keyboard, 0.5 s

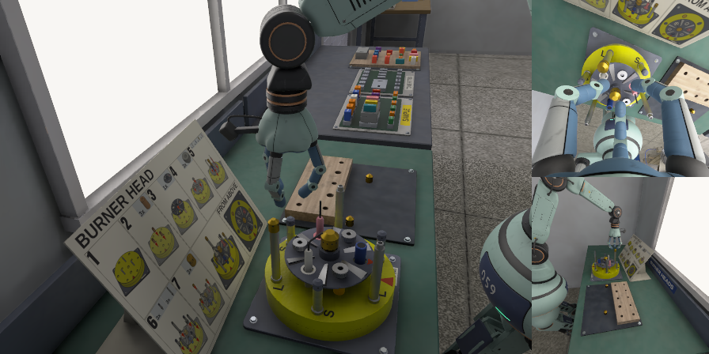R 17 369 572, -2 100 0, 46 0 89, 36, tips 0 -26 147, 22 13 146, -22 13 146. Base. Camera 1448, -3 51 86, 100 5 0

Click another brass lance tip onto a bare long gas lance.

> d72 f14 w89 e10 x1
